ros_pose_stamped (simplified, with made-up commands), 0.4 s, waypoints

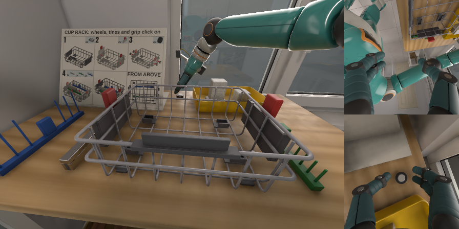R 700 -207 49, 41 32 -85, 78 -60 15, 46, tips 0 -32 146, 12 31 146, -12 31 147. L 257 -43 315, -22 -57 -79, 84 -52 14, 72, tips 0 45 145, 12 -44 147, -12 -44 147. Base. Head -16 31. Camera 194 -25 231, 82 -24 -51, -28 -96 0
right_pose: {position: {x: 0.7003, y: -0.2071, z: 0.0488}, orientation: {x: -0.855, y: -0.442, z: -0.266, w: 0.052}}
right_gripper: {position: 0.0458}
right_thumb: {thumb_x: 0.0000, thumb_y: -0.0321, thumb_z: 0.1457}
right_index: {index_x: 0.0115, index_y: 0.0308, index_z: 0.1464}
right_middle: {middle_x: -0.0115, middle_y: 0.0309, middle_z: 0.1469}
left_pose: {position: {x: 0.2571, y: -0.0434, z: 0.3146}, orientation: {x: 0.838, y: 0.439, z: -0.245, w: 0.212}}
left_gripper: {position: 0.0717}
left_thumb: {thumb_x: 0.0000, thumb_y: 0.0452, thumb_z: 0.1453}
left_index: {index_x: 0.0115, index_y: -0.0436, index_z: 0.1469}
left_middle: {middle_x: -0.0115, middle_y: -0.0436, middle_z: 0.1467}
base: {forward: 0.0000, left: 0.0000, turn_left: 0.000}
head: {pan: -0.285, tilt: 0.540}

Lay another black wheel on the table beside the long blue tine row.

right_pose: {position: {x: 0.7005, y: -0.2091, z: 0.0155}, orientation: {x: -0.858, y: -0.439, z: -0.261, w: 0.051}}
right_gripper: {position: 0.0460}
right_thumb: {thumb_x: 0.0000, thumb_y: -0.0326, thumb_z: 0.1459}
right_index: {index_x: 0.0115, index_y: 0.0313, index_z: 0.1468}
right_middle: {middle_x: -0.0115, middle_y: 0.0313, middle_z: 0.1470}
left_pose: {position: {x: 0.2572, y: -0.0433, z: 0.3145}, orientation: {x: 0.838, y: 0.439, z: -0.245, w: 0.212}}
left_gripper: {position: 0.0722}
left_thumb: {thumb_x: 0.0000, thumb_y: 0.0460, thumb_z: 0.1458}
left_index: {index_x: 0.0115, index_y: -0.0437, index_z: 0.1470}
left_middle: {middle_x: -0.0115, middle_y: -0.0439, middle_z: 0.1467}
base: {forward: 0.0000, left: 0.0001, turn_left: 0.000}
